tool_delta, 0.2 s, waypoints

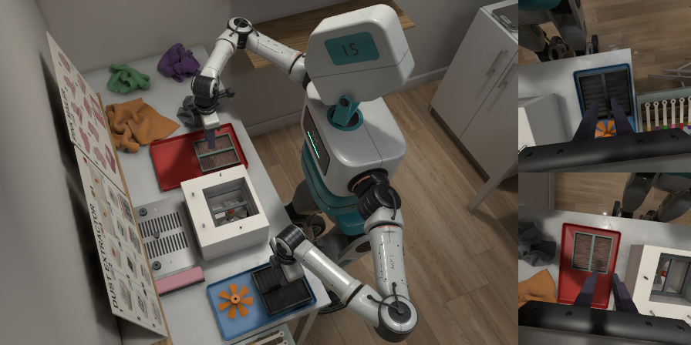R -132 1213 926, 0 100 0, 35 -1 -94, 34. L 109 1279 471, -1 100 0, 38 0 -93, 30. Base. Camera 1386, 3 84 55, 100 -3 0

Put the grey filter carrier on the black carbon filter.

R500500500 L495476460500500500500 B500500500
